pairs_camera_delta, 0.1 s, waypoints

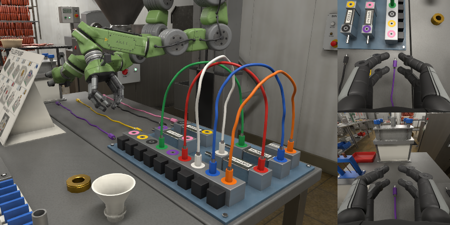R -503 -145 1304, -60 12 79, 77 -18 61, 18, tips 18 -17 147, 18 17 147, -18 17 147, -18 -17 147. L -186 -27 930, 36 92 -19, -77 18 -61, 18, tips 18 17 147, 18 -17 146, -18 -17 146, -18 17 146. Base. Camera 355, 0 -96 -29

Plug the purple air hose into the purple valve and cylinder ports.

R: position x=+1 y=+24 z=+8 rotation rx=-0.2 ry=+0.0 rz=-0.2 grip=+1 thumb thumb_x=+0 thumb_y=+0 thumb_z=+0 index index_x=+0 index_y=+0 index_z=+0 middle middle_x=+0 middle_y=+1 middle_z=+0 ring ring_x=+0 ring_y=+0 ring_z=+0 | L: position x=-2 y=+4 z=+0 rotation rx=-0.4 ry=+1.1 rz=+0.3 grip=-1 thumb thumb_x=+0 thumb_y=+0 thumb_z=+0 index index_x=+0 index_y=+0 index_z=+0 middle middle_x=+0 middle_y=+0 middle_z=+0 ring ring_x=+0 ring_y=+1 ring_z=+0 | base forward=+0 left=+0 turn_left=+0.0
